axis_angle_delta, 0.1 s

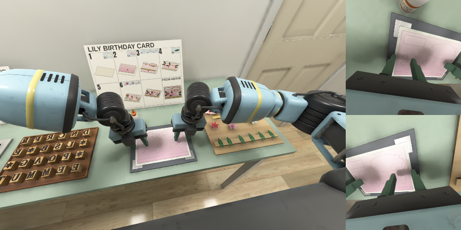R 462 -100 25, 1 17 -99, -1 -99 -17, 40. L 461 69 25, 0 -18 -98, -1 -98 18, 40. Base. Head -10 49. Camera 199 -14 478, 64 -12 -76, -18 -98 0

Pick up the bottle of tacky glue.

right position: 0.3 -1.0 1.5; rotation: -0.35 0.06 -0.94 4.3; gripper: 2.5
left position: 0.1 0.1 1.4; rotation: -0.65 0.30 0.70 2.9; gripper: 6.6
base: 0.0 0.0 0.0
head: 0.1 0.0
